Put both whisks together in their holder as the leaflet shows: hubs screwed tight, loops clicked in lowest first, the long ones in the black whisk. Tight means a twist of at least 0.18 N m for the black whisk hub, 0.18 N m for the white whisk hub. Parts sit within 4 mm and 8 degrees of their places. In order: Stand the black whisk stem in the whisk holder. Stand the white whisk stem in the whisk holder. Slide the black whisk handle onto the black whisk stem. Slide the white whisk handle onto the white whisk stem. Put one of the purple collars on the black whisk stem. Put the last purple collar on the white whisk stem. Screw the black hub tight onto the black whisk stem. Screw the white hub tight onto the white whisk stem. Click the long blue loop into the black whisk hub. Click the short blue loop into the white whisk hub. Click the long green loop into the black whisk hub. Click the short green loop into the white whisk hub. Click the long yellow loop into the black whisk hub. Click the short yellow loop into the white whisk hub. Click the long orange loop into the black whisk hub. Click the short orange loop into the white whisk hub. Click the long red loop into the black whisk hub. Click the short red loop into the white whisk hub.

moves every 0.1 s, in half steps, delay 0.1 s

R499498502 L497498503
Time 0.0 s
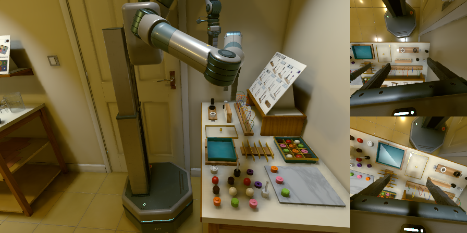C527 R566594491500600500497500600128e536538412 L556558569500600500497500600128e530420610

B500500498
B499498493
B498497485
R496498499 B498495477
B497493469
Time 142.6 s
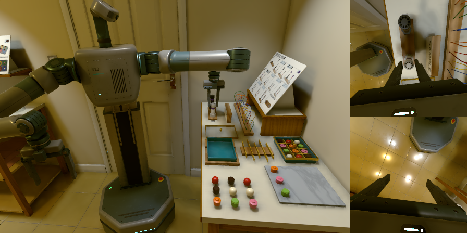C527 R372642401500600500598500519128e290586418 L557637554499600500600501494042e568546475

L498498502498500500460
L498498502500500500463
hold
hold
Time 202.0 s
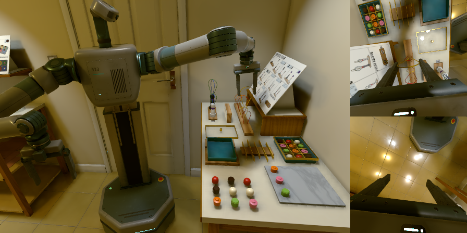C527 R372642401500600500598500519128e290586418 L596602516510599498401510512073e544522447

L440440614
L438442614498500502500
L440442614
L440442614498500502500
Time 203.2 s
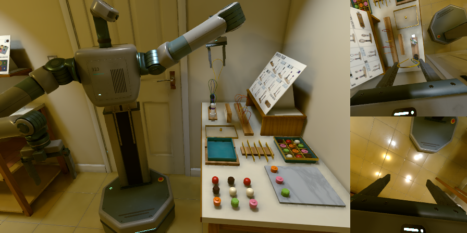C527 R372642401500600500598500519128e290586418 L565575576509599492401510513073e563503496

L473502548
hold
hold
hold
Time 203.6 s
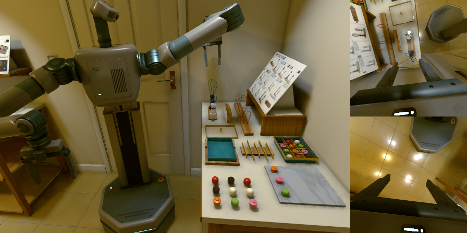C527 R372642401500600500598500519128e290586418 L561576584508599491401509513073e566504507

hold
L500522504498500500500
L500548506496500500500
L500580506494500500500
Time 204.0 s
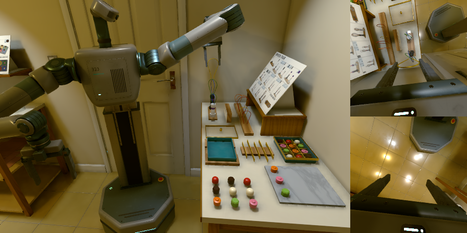C527 R372642401500600500598500519128e290586418 L561577584508599491401509513073e566504507

L500598506494502500500
L502612506494502500500
L502610506494502500500
L500590504
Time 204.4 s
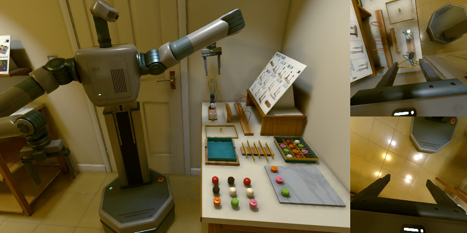C527 R372642401500600500598500519128e290586418 L561595585507599487401509514073e569509512

L498560502
L496530502
hold
L498502502
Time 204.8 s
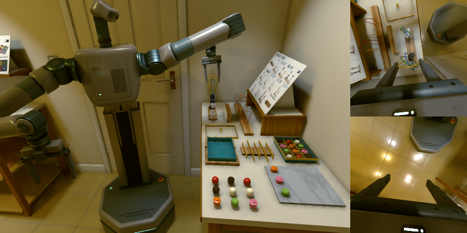C527 R372642401500600500598500519128e290586418 L561605585508599486401510514073e571513516

hold
hold
L498502502
L496506502
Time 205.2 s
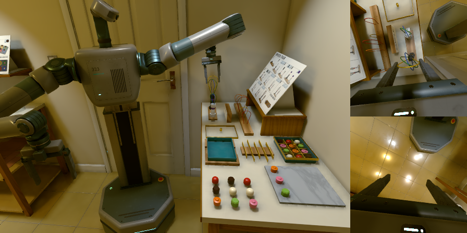C527 R372642401500600500598500519128e290586418 L562606585508599486401510514073e571513516

L496512502
L496516502
L498512502
hold
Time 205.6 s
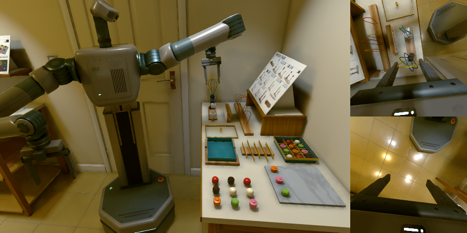C527 R372642401500600500598500519128e290586418 L561608585508599486401509514073e571514516

hold
L498498502
hold
L498500502
L498508502
L498516502
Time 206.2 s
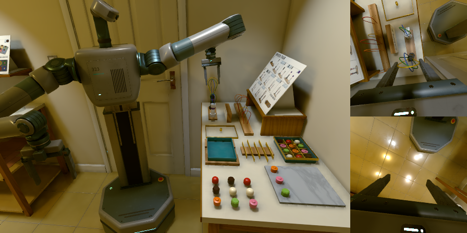C527 R372642401500600500598500519128e290586418 L561609585508599486401510514073e571514517

L498522502
L498522502
L498520502
L498516500
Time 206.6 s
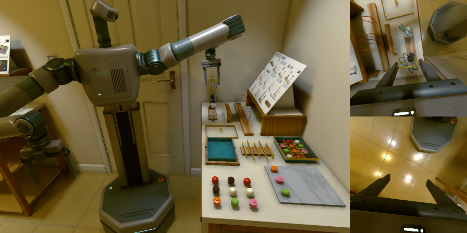C527 R372642401500600500598500519128e290586418 L561611585508599486401510514073e572515517

L498508502
L498496502
L498488502
L498482502
